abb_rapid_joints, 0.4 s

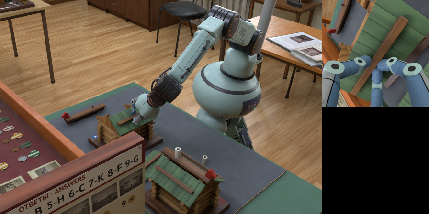R joints 78 54 64 -33 74 -64, -45 -632 168, -65 1 -76, 76 -1 -65, 9, tips 0 -16 146, 7 8 143, -7 8 143. Torso joints 272. Base. Camera 888 -1419 965, -61 60 -53, 69 72 2
MoveAbsJ [77.8,54.1,63.5,-32.9,73.7,-64.2], vmax, fine, tool0;
g_MoveTo 8.6;
Set_thumb [0.0,-15.8,146.2];
Set_index [7.2,7.5,143.5];
Set_middle [-7.4,7.6,143.0];
Set_torso [272.1];
Set_base [0.0,0.0,0.0];

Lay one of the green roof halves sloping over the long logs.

MoveAbsJ [78.0,54.9,63.3,-33.4,73.4,-63.9], vmax, fine, tool0;
g_MoveTo 0.0;
Set_thumb [0.0,-6.1,141.8];
Set_index [3.2,1.4,140.0];
Set_middle [-4.2,2.7,140.3];
